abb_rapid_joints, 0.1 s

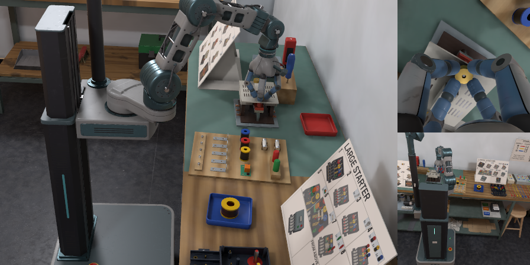R joints 42 -63 19 97 0 65 -145, 548 25 126, -1 0 -100, -97 24 1, 22, tips 0 -21 156, 21 0 157, 0 21 157, -20 0 157. Torso joints 579. Base. Camera 216 -1570 1017, 6 83 -55, 100 -3 6
MoveAbsJ [42.2,-62.6,18.7,96.8,-0.2,65.0,-145.4], vmax, fine, tool0;
g_MoveTo 22.4;
Set_thumb [0.0,-20.7,156.2];
Set_index [21.1,0.0,157.2];
Set_middle [0.0,20.7,157.2];
Set_ring [-20.3,0.0,156.7];
Set_torso [579.3];
Set_base [0.0,0.0,0.0];

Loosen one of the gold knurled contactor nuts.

MoveAbsJ [42.1,-62.3,18.7,96.6,-0.2,65.2,-144.1], vmax, fine, tool0;
g_MoveTo 7.4;
Set_thumb [0.0,-16.2,154.2];
Set_index [11.6,-0.5,152.7];
Set_middle [0.0,11.7,152.6];
Set_ring [-12.3,-0.5,152.7];
Set_base [0.1,0.0,0.0];
